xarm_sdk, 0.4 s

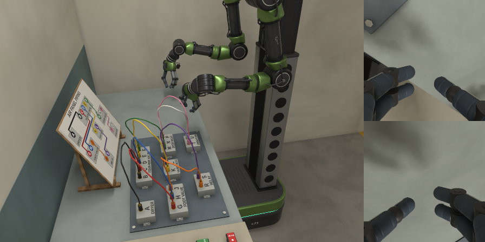R 425 -229 99, 14 34 -93, -67 73 17, 23, tips 0 -20 146, 12 20 147, -12 19 147. L 369 100 123, 1 -41 -91, 69 -65 31, 23, tips 0 21 146, 12 -20 147, -12 -19 146. Base. Camera 587 1302 822, -12 -83 -54, -98 18 -6
right.set_servo_cartesian([425.3, -229.2, 99.1, 169.7, 19.4, -140.9])
right.set_gripper_position(152)
right.move_thumb(0.0, -20.2, 145.8)
right.move_index(11.5, 19.5, 147.0)
right.move_middle(-11.5, 19.4, 146.5)
left.set_servo_cartesian([369.2, 100.1, 122.9, 161.3, 16.0, 41.3])
left.set_gripper_position(155)
left.move_thumb(0.0, 20.6, 145.6)
left.move_index(11.5, -19.7, 146.7)
left.move_middle(-11.5, -19.3, 146.2)
base.move(0.0, 0.0, 0.0)

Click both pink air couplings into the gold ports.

finish()
